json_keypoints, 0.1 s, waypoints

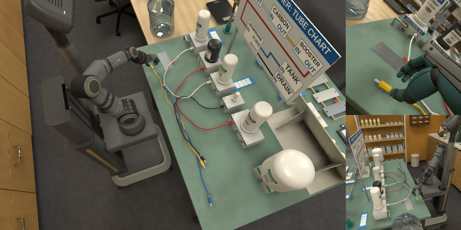R 269 278 54, 3 14 -99, 100 5 4, 24, tips 13 21 104, 20 57 105, 5 58 105. Base. Camera 124 -493 1043, 14 39 -91, 94 -34 0
{"arm": {"points": [266.1, 260.9, 172.3, 247.7, 277.2, 52.9, 291.2, 279.3, 54.4], "thumb": [12.9, 21.4, 104.2], "index": [19.7, 57.4, 105.3], "middle": [5.3, 57.7, 105.2]}, "base": [0.0, 0.0, 0.000]}

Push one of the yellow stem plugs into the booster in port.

{"arm": {"points": [267.7, 265.6, 147.3, 249.4, 281.9, 27.8, 292.9, 284.0, 29.4], "thumb": [12.7, 21.7, 104.1], "index": [19.7, 57.3, 105.4], "middle": [5.0, 58.0, 105.2]}, "base": [0.4, -0.4, 0.000]}
